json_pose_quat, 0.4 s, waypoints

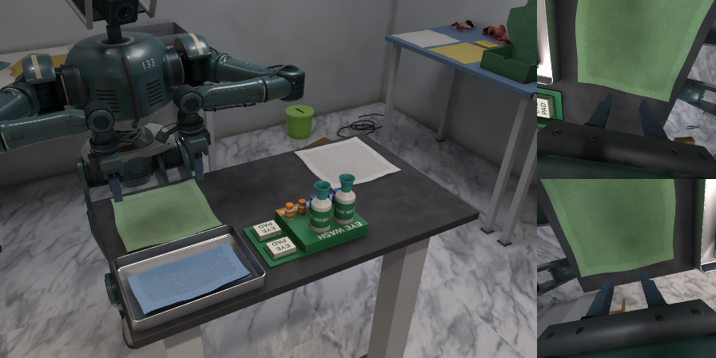R 335 -113 907, 0 0 -100, 100 -1 0, 46. L 335 102 907, 1 1 -100, -100 2 -1, 46. Base. Camera 1397 -206 1575, -76 37 -54, 45 89 -1
{"right": {"position": [0.335, -0.113, 0.907], "rotation": [0.001, 0.712, 0.702, -0.001], "gripper": 0.046}, "left": {"position": [0.335, 0.102, 0.907], "rotation": [0.007, -0.698, 0.716, 0.002], "gripper": 0.046}, "base": [0.000, 0.000, 0.000]}

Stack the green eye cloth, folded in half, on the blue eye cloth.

{"right": {"position": [0.332, -0.113, 0.817], "rotation": [0.000, 0.712, 0.702, 0.000]}, "left": {"position": [0.335, 0.103, 0.817], "rotation": [0.003, -0.702, 0.712, 0.002]}}
